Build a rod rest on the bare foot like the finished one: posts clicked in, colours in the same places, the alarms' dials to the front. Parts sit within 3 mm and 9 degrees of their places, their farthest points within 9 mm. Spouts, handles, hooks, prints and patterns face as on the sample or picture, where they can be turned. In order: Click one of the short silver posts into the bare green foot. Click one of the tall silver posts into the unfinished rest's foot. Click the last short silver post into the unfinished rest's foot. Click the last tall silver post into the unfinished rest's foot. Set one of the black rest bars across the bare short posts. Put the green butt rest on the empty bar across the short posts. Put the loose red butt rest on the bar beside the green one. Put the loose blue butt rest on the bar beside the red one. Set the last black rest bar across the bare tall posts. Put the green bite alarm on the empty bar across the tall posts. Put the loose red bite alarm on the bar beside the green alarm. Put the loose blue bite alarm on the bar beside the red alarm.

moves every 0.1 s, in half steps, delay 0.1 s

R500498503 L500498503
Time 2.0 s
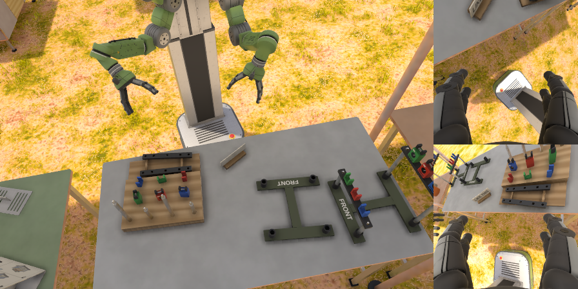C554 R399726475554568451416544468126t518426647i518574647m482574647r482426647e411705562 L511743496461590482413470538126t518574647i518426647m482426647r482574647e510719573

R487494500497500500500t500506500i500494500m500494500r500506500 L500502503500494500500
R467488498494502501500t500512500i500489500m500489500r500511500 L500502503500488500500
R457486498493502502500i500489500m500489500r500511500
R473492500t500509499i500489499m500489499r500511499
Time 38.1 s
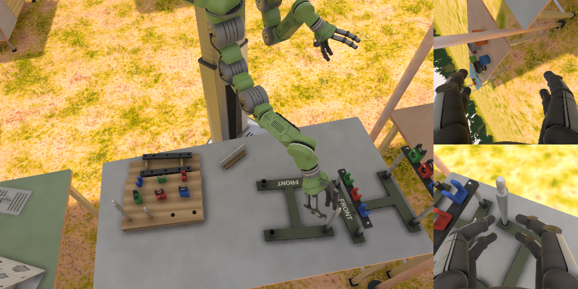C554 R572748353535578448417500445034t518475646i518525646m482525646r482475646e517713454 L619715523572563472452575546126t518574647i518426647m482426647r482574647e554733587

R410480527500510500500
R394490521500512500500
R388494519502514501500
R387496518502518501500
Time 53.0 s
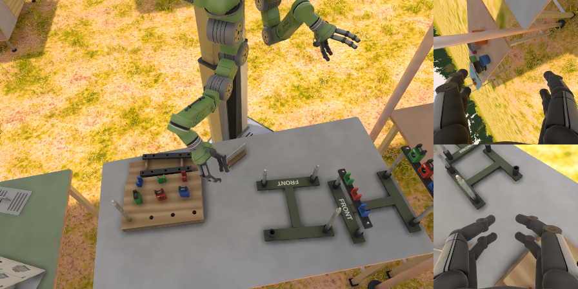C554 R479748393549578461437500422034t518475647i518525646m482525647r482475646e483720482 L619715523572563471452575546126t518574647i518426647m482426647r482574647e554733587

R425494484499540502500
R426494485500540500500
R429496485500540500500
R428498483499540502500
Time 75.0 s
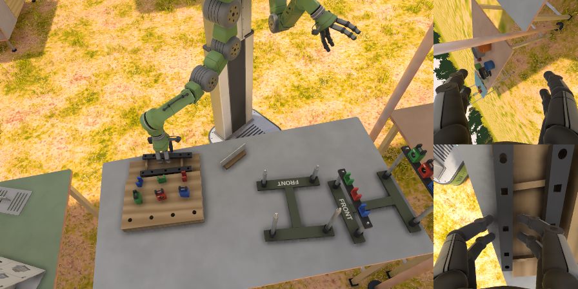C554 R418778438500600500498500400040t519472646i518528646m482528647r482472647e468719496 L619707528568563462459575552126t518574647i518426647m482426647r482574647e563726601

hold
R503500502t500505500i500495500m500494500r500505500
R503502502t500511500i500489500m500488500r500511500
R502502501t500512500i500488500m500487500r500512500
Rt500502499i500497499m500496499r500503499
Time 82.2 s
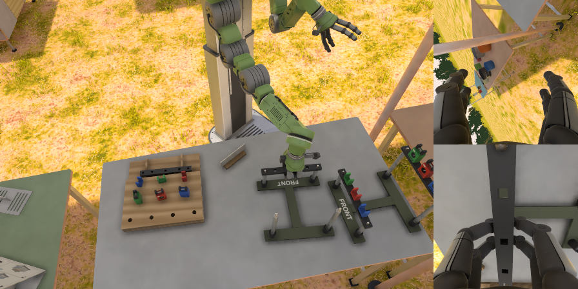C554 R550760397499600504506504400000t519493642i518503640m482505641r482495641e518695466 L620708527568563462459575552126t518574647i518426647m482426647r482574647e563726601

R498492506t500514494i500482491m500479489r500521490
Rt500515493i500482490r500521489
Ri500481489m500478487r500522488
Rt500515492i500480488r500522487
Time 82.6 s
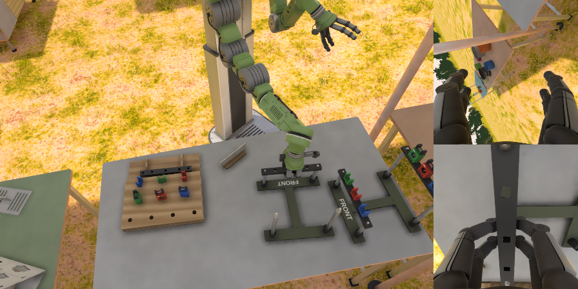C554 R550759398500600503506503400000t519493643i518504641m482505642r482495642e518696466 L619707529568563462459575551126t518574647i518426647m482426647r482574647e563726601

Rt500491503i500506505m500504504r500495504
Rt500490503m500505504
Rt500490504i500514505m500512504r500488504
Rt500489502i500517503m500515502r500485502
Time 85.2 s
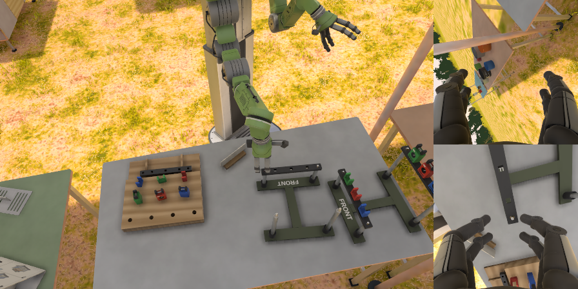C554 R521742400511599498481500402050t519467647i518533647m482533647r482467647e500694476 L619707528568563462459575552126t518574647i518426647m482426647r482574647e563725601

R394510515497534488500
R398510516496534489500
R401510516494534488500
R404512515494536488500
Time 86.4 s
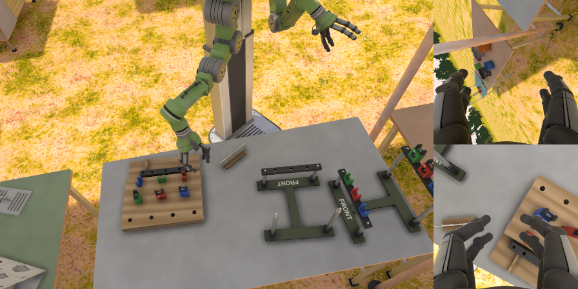C554 R459750407524592469420501440050t519467647i518533647m482533647r482467647e477706495 L619707528568563462459575552126t518574647i518426647m482426647r482574647e563725601

R396522509488532496500
R397522508488530496500
R398522503490526497500
R401522499490522500500
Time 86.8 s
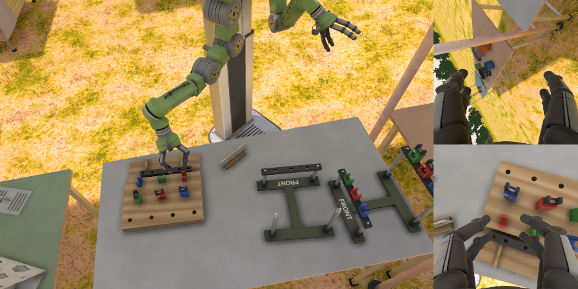C554 R434755409519588456407501463050t519467647i518533647m482533647r482467647e470709497 L619707528568563462459575552126t518574647i518426647m482426647r482574647e563725601

R422522497494518501500
R447520498496512502500
R472512497496506502500
R490506500
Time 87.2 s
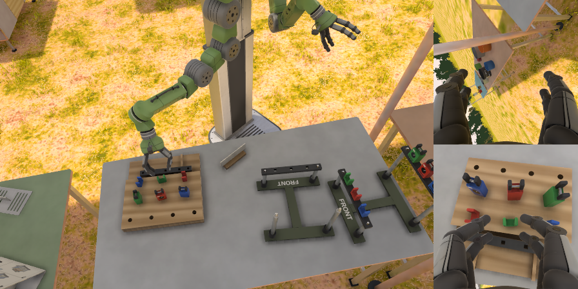C554 R417760408514585449403501475050t519467647i518533647m482533647r482467647e462709495 L619707528568563462459575552126t518574647i518426647m482426647r482574647e563725601

hold
R502498501
hold
hold
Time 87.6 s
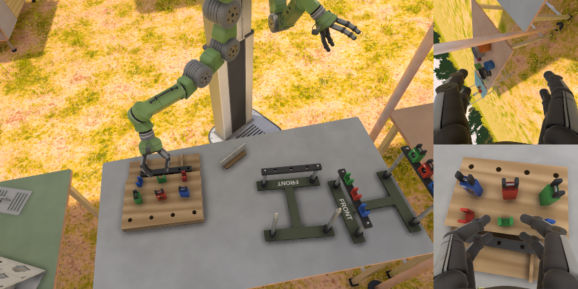C554 R415761408513585448403500476050t519467647i518533647m482533647r482467647e462710495 L619707528568563462459575552126t518574647i518426647m482426647r482574647e563725601

hold
hold
hold
R503498502
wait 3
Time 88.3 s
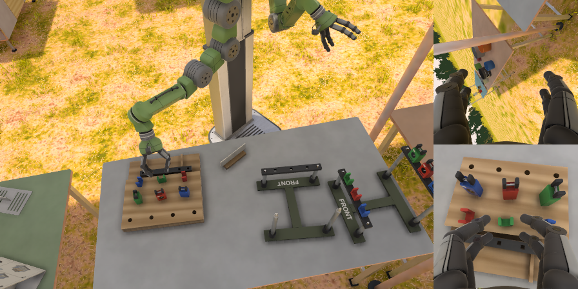C554 R416761408513585448403500476050t519467647i518533647m482533647r482467647e462710495 L619707528568563462459575552126t518574647i518426647m482426647r482574647e563725601

R502520501
R502540501
R502544501
R500532500500502500500
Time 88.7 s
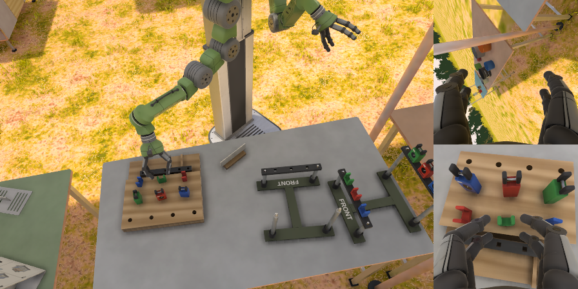C554 R416766408513585449403500476050t519467647i518533647m482533647r482467647e462711495 L619707528568563462459575552126t518574647i518426647m482426647r482574647e563725601

R500516500
R500504503
R500498503
hold
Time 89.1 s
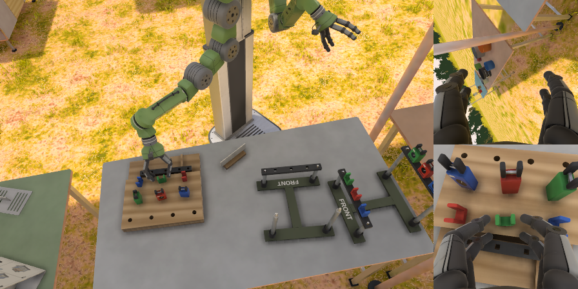C554 R416770408513585449403501477050t519467647i518533647m482533647r482467647e462713495 L619707528568563462459575552126t518574647i518426647m482426647r482574647e563725601

Rt500503500i500497500m500497500r500503500
R500500503t500509500i500491500m500491500r500508500
R500502503t500512500i500488500m500488500r500512500
R500502503t500506500i500495500m500495500r500505500
Rt500507498i500489497m500489497r500511497
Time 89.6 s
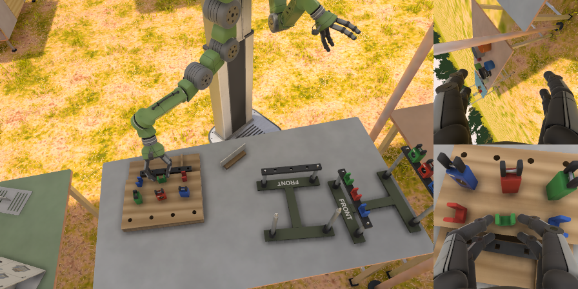C554 R416770408513585449403500477036t519474647i518526647m482527647r482473647e462713495 L619707528568563462459575552126t518574647i518426647m482426647r482574647e563725601

Rt500515495i500479492m500479493r500520493
Rt500523490i500467485m500469486r500531486
Rt500524490i500467485m500474487r500526488
Rt500525490i500467485m500484492r500516493
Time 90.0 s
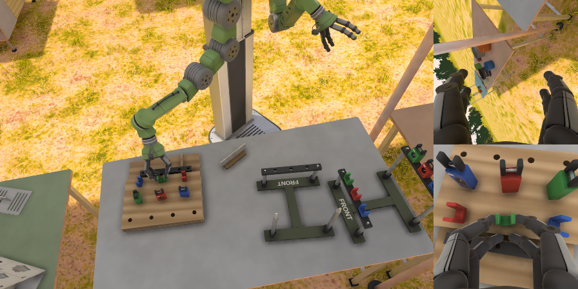C554 R415770408513585449403500477029t519477646i518522646m482512643r482487643e462713495 L619707528568563462459575552126t518574647i518426647m482426647r482574647e563725601

R502498501499500502500t500522492i500469488m500489496r500511496
Rt500520493i500471489m500491497r500509497
Rt500518493i500473490m500493497r500507497
R500494503t500519493i500472489m500491496r500509496
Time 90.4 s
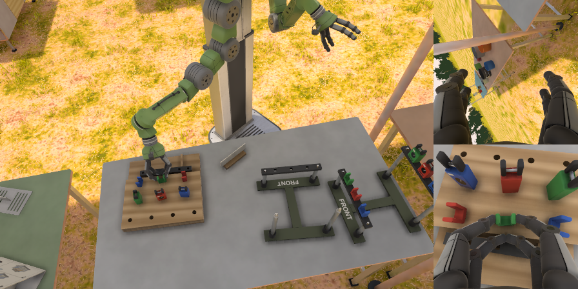C554 R416770408512585448403500477028t519478646i518523646m482506641r482494641e462713495 L619707528568563462459575552126t518574647i518426647m482426647r482574647e563725601

R500470503t500524490i500466484m500485492r500514492
R502444501i500465483m500484491r500515491
R516436499t500525489
R535442494
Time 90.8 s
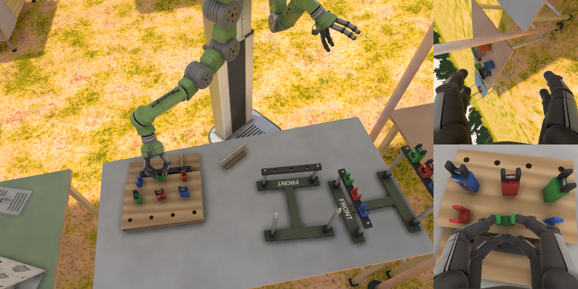C554 R415765408512585448403500477028t519478646i518522646m482505641r482495641e462711495 L619707528568563462459575552126t518574647i518426647m482426647r482574647e563725601

R564448488503500500500r500515492
R589452481
R606460479503502500500
R608464479503502500500e547504510 Le500498500
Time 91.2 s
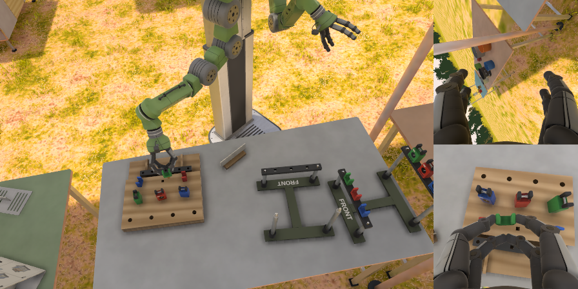C554 R428754405512585449403500477028t519478646i518522646m482505641r482495641e469709497 L619707528568563462459575552126t518574647i518426647m482426647r482574647e563725601

R609466481503502500500
R608468483503502500500
R609470484503504500500
R611470485503504500500
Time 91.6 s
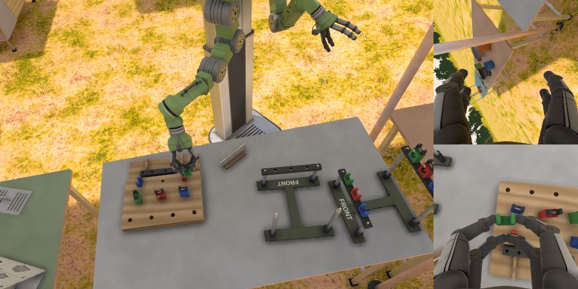C554 R451747401510586451402499479028t519478646i518522646m482505641r482495641e479709499 L619707528568563462459575552126t518574647i518426647m482426647r482574647e563725601

R612472487503504500500
R613474489503504500500
R613476492501504498500
R612476494501504498500
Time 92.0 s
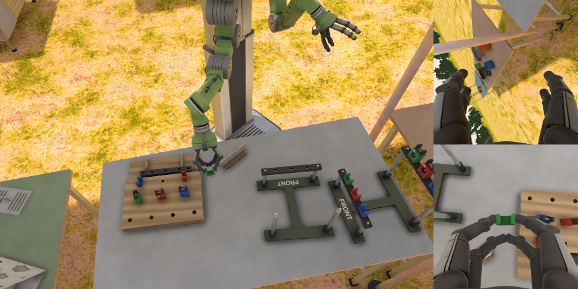C554 R471742398508587452402499482028t519478646i518522646m482505641r482495641e486707500 L619707528568563462459575552126t518574647i518426647m482426647r482574647e563725601

R612480497500504500500
R614480498498504499500
R613482499497504498500
R613484502497506498500
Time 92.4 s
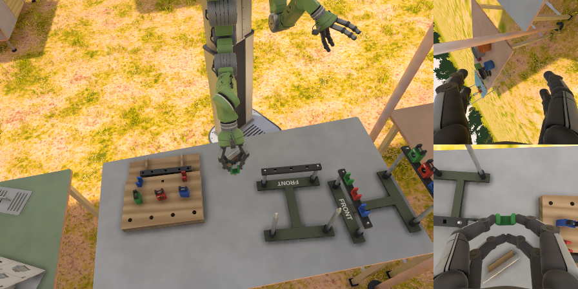C554 R498737396506588452401499486028t519478646i518522646m482505641r482495641e492705500 L619707528568563462459575552126t518574647i518426647m482426647r482574647e563725601

R614488505
R614490508498504499500
R613492509496504499500
R612496514496504499500
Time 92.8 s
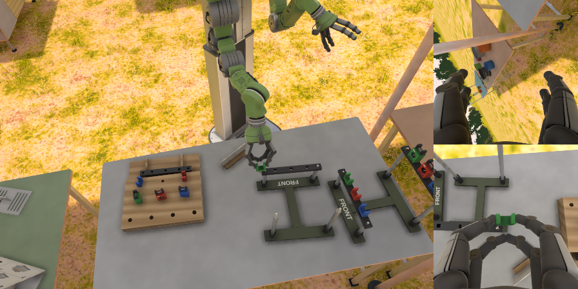C554 R522734396504587450400499490028t519478646i518522646m482505641r482495641e499703498 L619707528568563462459575552126t518574647i518426647m482426647r482574647e563725601

R612500517496504499500
R612502517497504498500
R610506520
R604510521498502499500
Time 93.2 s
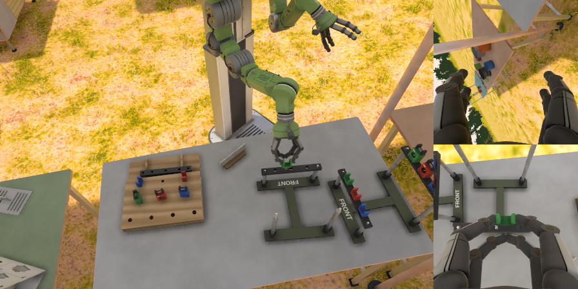C554 R546735399503585448400499494028t519478646i518522646m482505641r482495641e508702496 L619707528568563462459575552126t518574647i518426647m482426647r482574647e563725601

R583514519
R558516516498502499500
R528510509
R506502505
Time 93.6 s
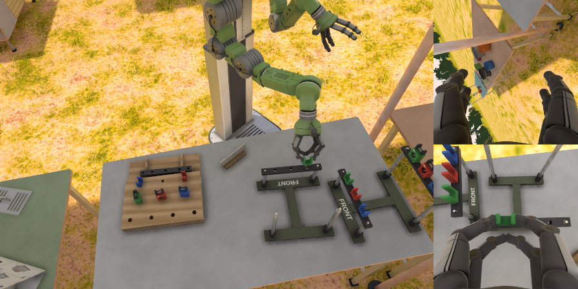C554 R565738402502585447400499495028t519478646i518522646m482505641r482495641e516701494 L620707528568563462459575552126t518574647i518426647m482426647r482574647e563725602

hold
hold
hold
hold
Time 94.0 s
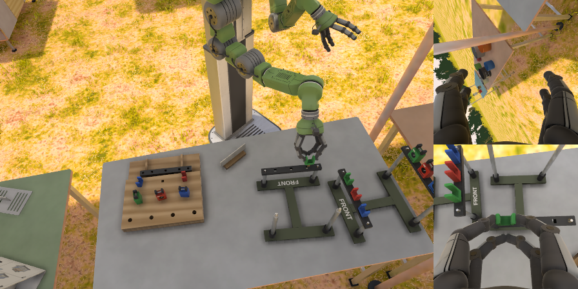C554 R566738403502585447400500496028t519478646i518522646m482505641r482495641e517701494 L619707528568563462459575552126t518574647i518426647m482426647r482574647e563725602

hold
R497500500
hold
hold
hold
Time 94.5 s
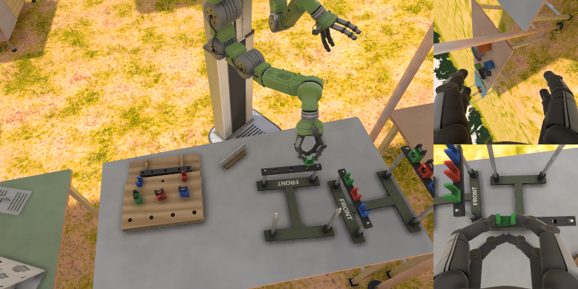C554 R565738402502585447400500496028t519478646i518522646m482505641r482495641e516701494 L619707528568563462459575552126t518574647i518426647m482426647r482574647e563725602

hold
Ri501464483
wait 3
R498500503
R499504504500498500500
R500506503
R499510502
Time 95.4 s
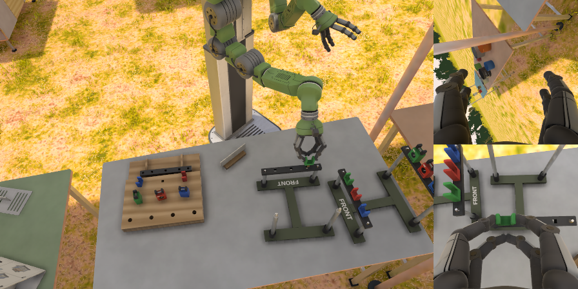C554 R566739403503585447400500495028t519478646i518522646m482505641r482495641e516701495 L619707528568563462459575552126t518574647i518426647m482426647r482574647e563725602

R499514502i501464483
R498516503i501464483
R499510502i501464483
Ri501464483
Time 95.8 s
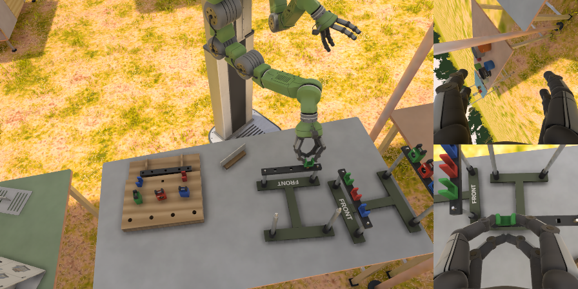C554 R565742403503585447400500495028t519478646i518522646m482505641r482495641e516703495 L619707528568563462459575552126t518574647i518426647m482426647r482574647e563725602

Ri501464483
Ri501464483
R499502502i501464483
R499514502t499524490i501464483
R499526502i501464483
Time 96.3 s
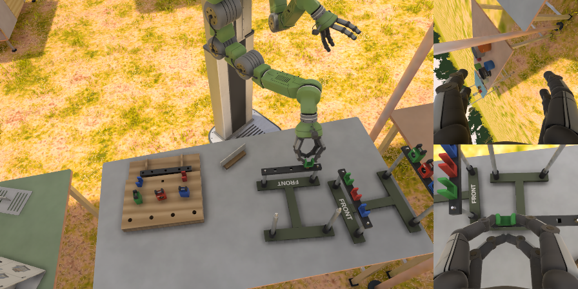C554 R566743403503585447400500495028t519478646i518522646m482505641r482495641e516703495 L619707528568563462459575552126t518574647i518426647m482426647r482574647e563725602

R499534502502500501500i502464483
R500534500504500501500i501464483
R500536500506500502500i501464483
R499546502508500503500i501464483
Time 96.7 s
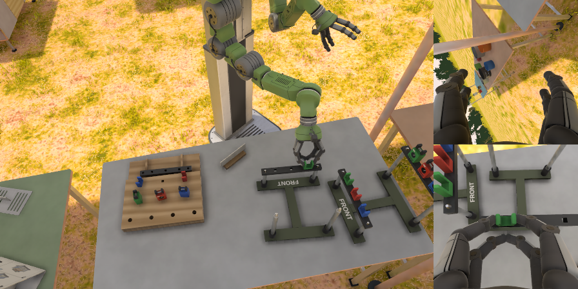C554 R566747402503585447400500495028t518479646i518523646m482505641r482495641e516704495 L619707529568563462459575551126t518574647i518426647m482426647r482574647e563725602

R498548499
hold
R498520499
hold
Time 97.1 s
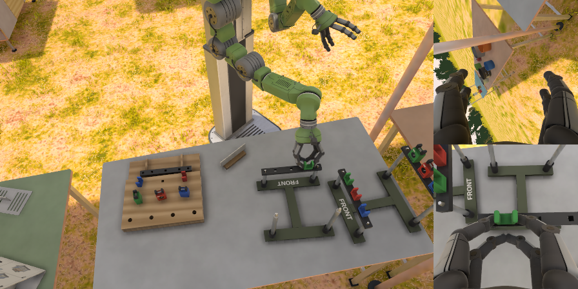C554 R566750403502586449400499495028t518479646i518523646m482505641r482495641e517705494 L619707529568563462459575551126t518574647i518426647m482426647r482574647e563725602

R498518499t500518493i500472489m500488494r500512494
R497510500502498501500t500506498i500490497m500496498r500504498
R496502502498498499500t500499500i500500501m500501500r500499500
R497500500498500499500t500499500i500501500m500501500r500499500
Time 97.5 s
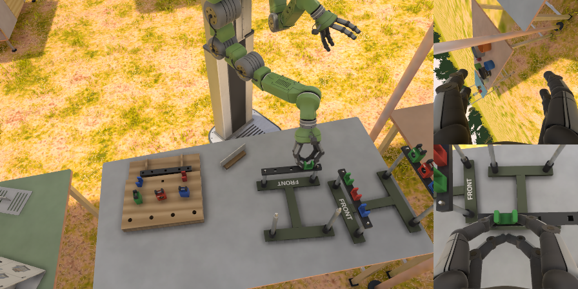C554 R566750403502585448400499495029t518478646i518523646m482506641r482494641e516705494 L619707529568563462459575551126t518574647i518426647m482426647r482574647e563725601

R497498500t500499500i500501500m500502500r500498500
R499494502500500500500t500498500i500502500m500502500r500498500
R498494503498500499500t500495500i500505500m500508501r500492501
Rt500492500i500507499m500516503r500484503
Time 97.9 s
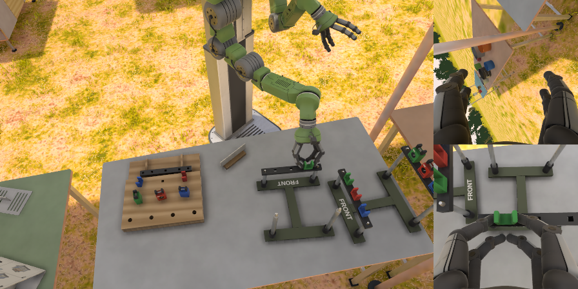C554 R566750403502585447400499495034t518475646i518526647m482508642r482492641e516705495 L619707528568563462459575552126t518574647i518426647m482426647r482574647e563725601

R499496502t500495500i500505500m500517504r500483504
Rt500499501i500501500m500514504r500486504
Rt500501500m500509502r500492502
R499494502r500495501
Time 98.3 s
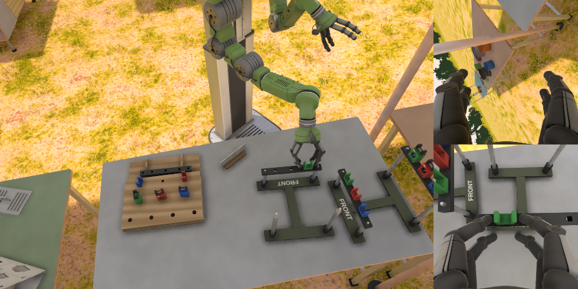C554 R566750403503585447400500495045t518470647i518531647m482526646r482474646e516705495 L619707528568563462459575552126t518574647i518426647m482426647r482574647e563725602

R499472502
R498448503
R493440502
R483446500
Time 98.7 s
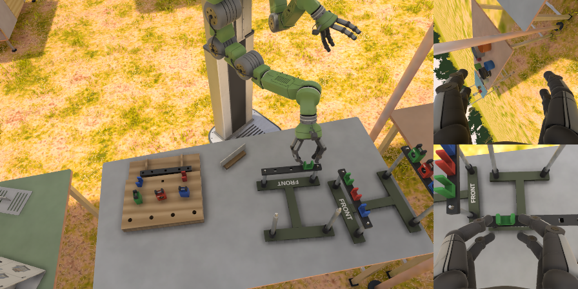C554 R565743403503585447400500495043t518470646i518530647m482529646r482471646e516704495 L619707528568563462459575552126t518574647i518426647m482426647r482574647e563725602

R454458495
R424468491502498501500e469510504 Le500498500
R402480487e462520504 Le500496500
R393490483503498500500
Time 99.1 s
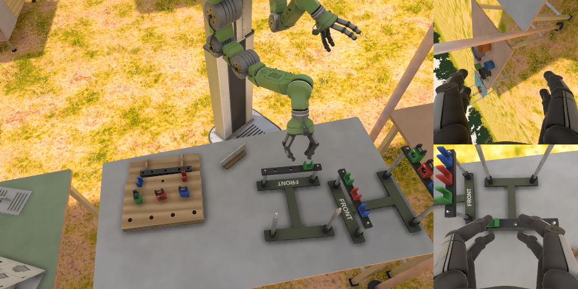C554 R554734401503585447400500494043t518470646i518530647m482529646r482471646e512702496 L619708528567563462459575552126t518574647i518426647m482426647r482574647e563725602

R390500483504498501500
R392506484504496501500
R394510485504496501500
R394512485504498501500
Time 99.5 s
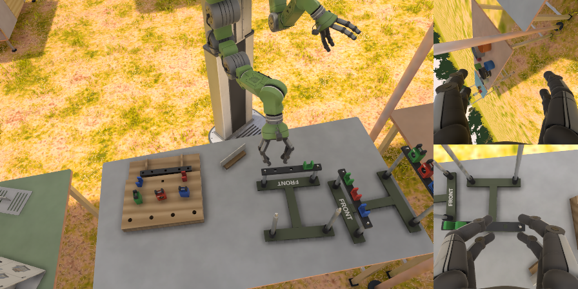C554 R531735398505586450400500491043t518470646i518530647m482529646r482471646e503705497 L619707528568563462459575552126t518574647i518426647m482426647r482574647e563725602

R393514490504498501500
R393518493
R392520497502498501500
R396520499
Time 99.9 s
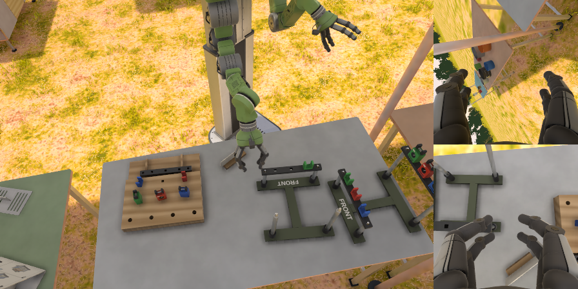C554 R509739395506588452401501489043t518470646i518530647m482529646r482471646e496706498 L619707528568563462459575552126t518574647i518426647m482426647r482574647e563725602

R393522503499498502500
R394522505
R394526508497500500500
R396526512496500499500
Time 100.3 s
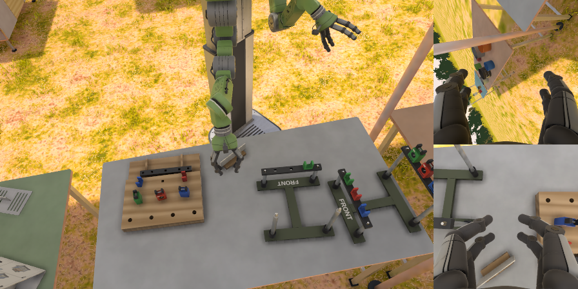C554 R486744396506588452401500488043t518470646i518530647m482529646r482471646e490708500 L619707528568563462459575552126t518574647i518426647m482426647r482574647e563725602

R398528516494500501500
R398528519
R398528523497502500500
R398528526496502499500
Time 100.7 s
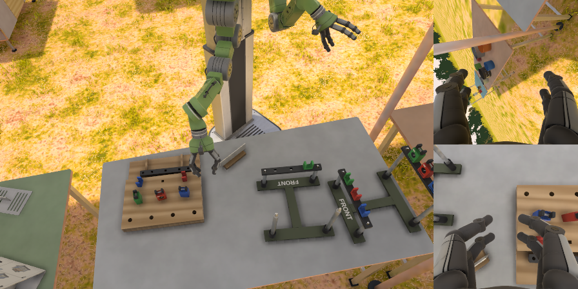C554 R464750399507586450401500488043t518470646i518530647m482529646r482471646e485711502 L619707528568563462459575552126t518574647i518426647m482426647r482574647e563725602

R403532530
R410534530497500500500
R434532525
R457526518499500502500
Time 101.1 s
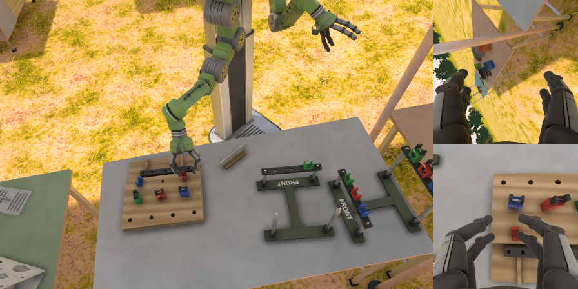C554 R445757404507585448401501488043t518470646i518530647m482529646r482471646e480713503 L619707528568563462459575552126t518574647i518426647m482426647r482574647e563725602

R480514510
R492506507
hold
hold
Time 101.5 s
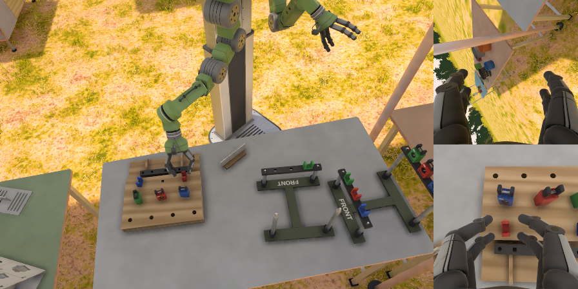C554 R440760406507585448401501488043t518470646i518530647m482529646r482471646e478715503 L619707528568563462459575552126t518574647i518426647m482426647r482574647e563725602

hold
hold
hold
R502496501
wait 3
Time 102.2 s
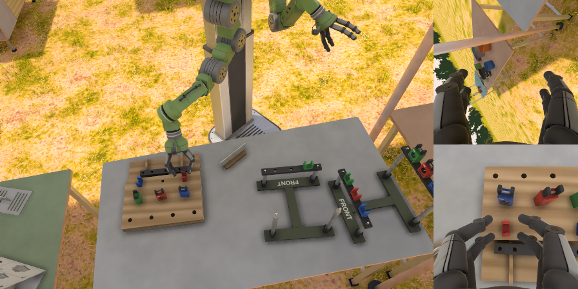C554 R441760406507585448401500488043t518470646i518530647m482529646r482471646e478715504 L619707528568563462459575552126t518574647i518426647m482426647r482574647e563725602

R502522501t500504500i500495500m500496500r500504500e502496504 Le497490508
R502544501e502506504 Le498488509
R500546503499498502500t500504500i500495500
R500536503i500496499m500497500r500503500
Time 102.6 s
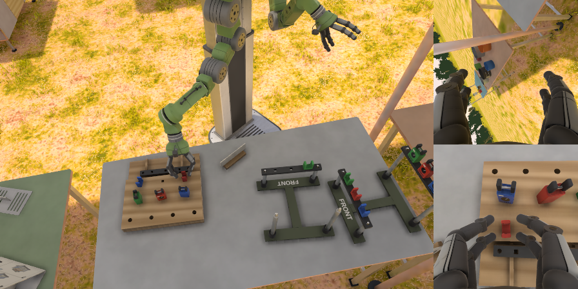C554 R441766406507585448401500488036t518474646i518526647m482526646r482474646e478715504 L619707528568563462459575552126t518574647i518426647m482426647r482574647e562723603

R500518503t500509498i500487496m500487497r500512497
Rt500501500i500497500m500498500r500502500
Rt500507499i500491498m500491498r500509498
Rt500496501i500507502m500506502r500495502
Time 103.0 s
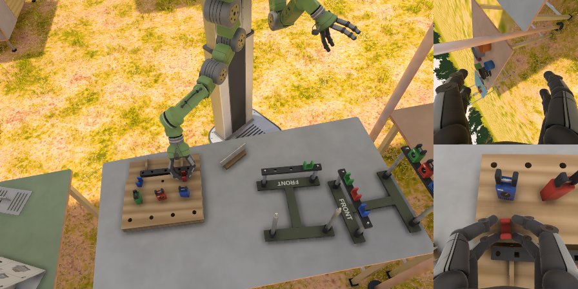C554 R441769406507585447401500487024t518479645i518518645m482519645r482481645e478717504 L619707528568563462459575552126t518574647i518426647m482426647r482574647e562723603

R502500501t500500501i500501501m500500501r500499501
R502502501t500504501i500499502m500499502r500503502
R499504502501500498500t500511501i500493501m500492501r500509501
Rt500502499i500496499m500496499r500504499
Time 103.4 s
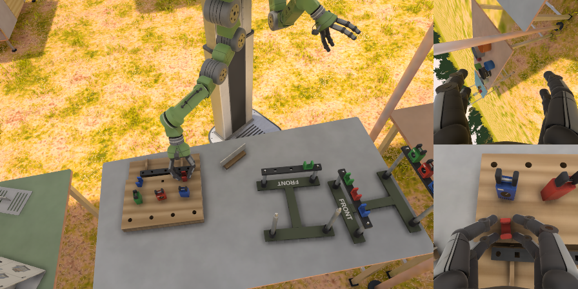C554 R441770406507585447401500487022t518481647i518519647m482519647r482481647e478717504 L619707528568563462459575552126t518574647i518426647m482426647r482574647e562723603

Rt500509496i500484494m500484494r500515494
Rt500516492i500473487m500473487r500526487
R502498501t500523489i500469483m500468482r500532482
Ri500471484m500469483
